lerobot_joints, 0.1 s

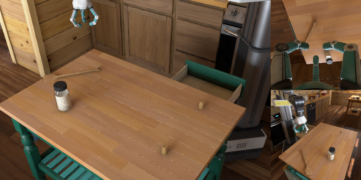R joints -15 202 202 0 -91 -81, 861 225 1183, -1 0 -100, -12 99 0, 41, tips 0 -29 132, 25 14 133, -25 14 133. Torso joints 950. Camera 799 1568 1791, -10 -79 -60, -99 14 -2
{"j1.pos": -15.5, "j2.pos": 201.9, "j3.pos": 201.9, "j4.pos": 0.1, "j5.pos": -90.5, "j6.pos": -81.5, "grip.pos": 29, "thumb_x.pos": 0.0, "thumb_y.pos": -28.8, "thumb_z.pos": 132.5, "index_x.pos": 24.6, "index_y.pos": 14.5, "index_z.pos": 132.7, "middle_x.pos": -24.6, "middle_y.pos": 14.4, "middle_z.pos": 132.7, "t1.pos": 949.5}

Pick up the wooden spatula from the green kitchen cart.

{"j1.pos": -14.2, "j2.pos": 213.1, "j3.pos": 213.1, "j4.pos": -0.1, "j5.pos": -90.3, "j6.pos": -84.0, "grip.pos": 29, "thumb_x.pos": 0.0, "thumb_y.pos": -28.9, "thumb_z.pos": 132.4, "index_x.pos": 24.9, "index_y.pos": 14.8, "index_z.pos": 132.7, "middle_x.pos": -24.9, "middle_y.pos": 14.8, "middle_z.pos": 132.7, "t1.pos": 949.5}
